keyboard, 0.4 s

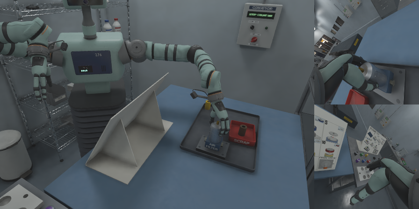R -371 321 633, 0 100 0, 19 0 -98, 81, tips 13 -10 103, 18 89 104, 3 89 105. L 254 498 667, 0 100 0, -44 0 90, 43, tips 15 -10 105, 20 -67 105, 4 -65 105. Base. Camera 1454, 1 50 86, 100 -2 0

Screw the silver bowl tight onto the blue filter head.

L> a1 r1 q3 z7 thumb 2 10 1 index 0 -7 0 middle -1 -7 1
